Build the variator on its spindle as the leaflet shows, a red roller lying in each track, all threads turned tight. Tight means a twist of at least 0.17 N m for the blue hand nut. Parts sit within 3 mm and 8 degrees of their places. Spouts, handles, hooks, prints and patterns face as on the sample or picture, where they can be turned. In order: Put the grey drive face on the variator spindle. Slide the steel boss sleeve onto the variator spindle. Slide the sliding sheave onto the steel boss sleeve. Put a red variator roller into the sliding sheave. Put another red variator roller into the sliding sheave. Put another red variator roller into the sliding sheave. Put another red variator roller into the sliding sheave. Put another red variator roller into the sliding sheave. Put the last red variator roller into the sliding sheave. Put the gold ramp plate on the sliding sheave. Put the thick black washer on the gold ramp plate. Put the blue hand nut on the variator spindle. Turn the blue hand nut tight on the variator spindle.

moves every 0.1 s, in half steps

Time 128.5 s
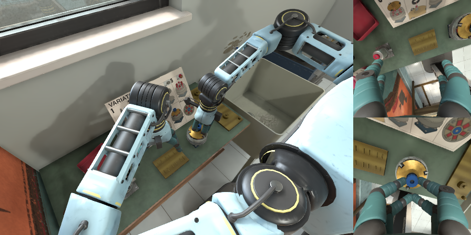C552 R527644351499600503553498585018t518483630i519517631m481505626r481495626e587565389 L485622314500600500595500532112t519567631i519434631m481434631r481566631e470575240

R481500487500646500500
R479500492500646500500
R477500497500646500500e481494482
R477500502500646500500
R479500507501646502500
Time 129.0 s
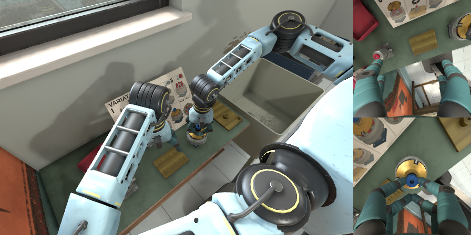C552 R522644349503600502599497485017t518483630i519517631m481505626r481495626e583565385 L485622314500600500595500532112t519567631i519434631m481434631r481566631e470575240

R481500511501646502500
R485498516501646502500
R487498519498644501500
R492500521498644501500
R497500523498644501500
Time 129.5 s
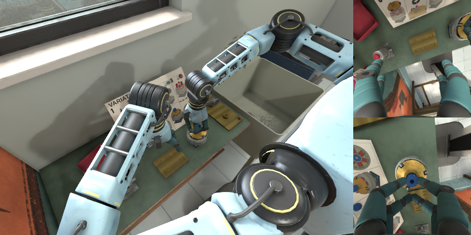C552 R518645351503600498536497407018t518483630i519517631m481505626r481495626e582564384 L485622314500600500595500532112t519567631i519434631m481434631r481566631e470575240

R502500523500646500500
R506500522500644500500
R511498519500630500500e510476502
R511498515500608500500
R510498508500572500500i499463476
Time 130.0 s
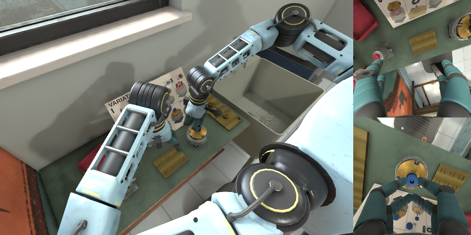C552 R519645356500600497443497418018t518483630i519517631m481505626r481495626e584560385 L485623314500600500595500532112t519567631i519434631m481434631r481566631e470575240

R506500504 L502498499
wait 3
Rt500517493i499470483m500484490r500516490
Rt500506498i500489496m500494497r500506497
Rt500499500i500501500m500501500r500499500
Rt500497500i500503500m500503500r500497500
Rt500496500i500504500m500504500r500496500
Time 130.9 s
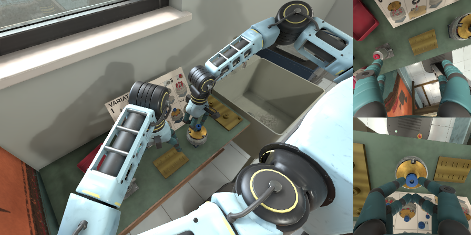C552 R519645356500600497431497428021t518481630i519518631m481507626r481493626e585559385 L485622314500600500595500532112t519567631i519434631m481434631r481566631e470575240

hold
Rt500499500m500503501r500496501
Ri500502500m500508503r500492503
R502498499500496500500t500500501m500510504r500490504
R500498496500468500500t500499501m500510504r500490504
